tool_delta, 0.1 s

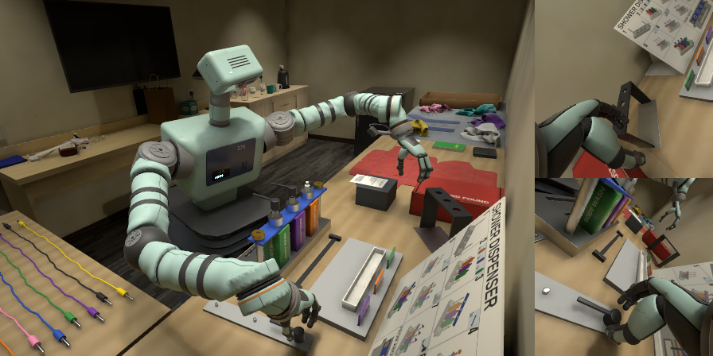R 32 507 434, 0 100 0, 75 0 67, 35, tips 13 16 104, 20 63 105, 5 63 105. L 395 372 826, 0 100 0, -58 0 82, 48, tips 13 -9 105, 20 -69 105, 6 -70 105. Base. Camera 544, -2 40 92, 100 6 0

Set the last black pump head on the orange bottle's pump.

R501500512500500500492t500504500i500495500m500495500 L500500500500500500501t500500500i500500500m500499500 B500500500
